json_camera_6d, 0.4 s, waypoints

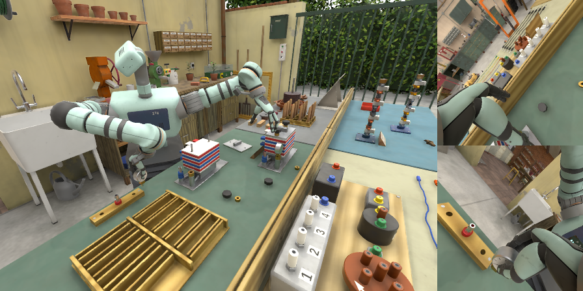R -300 114 779, 3 89 45, -84 -22 50, 16, tips 13 24 104, 20 52 105, 5 53 105. L 173 -79 810, -6 84 53, -75 -39 53, 81, tips 13 10 103, 18 -89 104, 3 -90 105. Base. Camera 537, -3 -90 -44
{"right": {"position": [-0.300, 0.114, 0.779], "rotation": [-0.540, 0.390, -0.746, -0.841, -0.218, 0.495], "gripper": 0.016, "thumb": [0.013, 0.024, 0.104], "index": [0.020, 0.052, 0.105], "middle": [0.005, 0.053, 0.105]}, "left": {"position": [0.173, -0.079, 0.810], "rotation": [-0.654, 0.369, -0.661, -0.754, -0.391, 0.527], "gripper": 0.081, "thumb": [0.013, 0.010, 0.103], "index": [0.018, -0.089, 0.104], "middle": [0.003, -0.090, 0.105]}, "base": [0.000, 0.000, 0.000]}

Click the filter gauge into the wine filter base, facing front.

{"right": {"position": [-0.267, 0.103, 0.786], "rotation": [-0.050, 0.449, -0.892, -0.998, 0.008, 0.060], "gripper": 0.001, "thumb": [0.015, 0.045, 0.097], "index": [0.019, 0.042, 0.101], "middle": [0.005, 0.043, 0.101]}, "left": {"position": [0.173, -0.079, 0.810], "rotation": [-0.654, 0.369, -0.661, -0.754, -0.391, 0.528], "gripper": 0.081, "thumb": [0.013, 0.010, 0.103], "index": [0.018, -0.089, 0.104], "middle": [0.003, -0.090, 0.105]}, "base": [0.000, 0.000, 0.000]}
